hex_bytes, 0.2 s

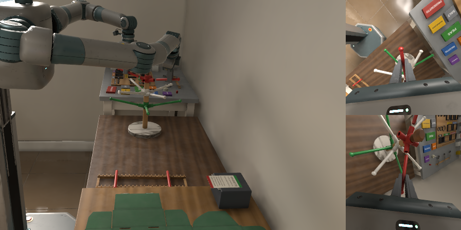R 22 468 1636, 2 87 50, 26 -49 83, 11. L -218 472 1740, -2 100 1, 39 0 92, 11. Base. Camera 803, 3 38 93, 100 -8 0

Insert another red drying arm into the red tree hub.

80980080A800800800FFF7FC7FD7FF800800800FFF800800800
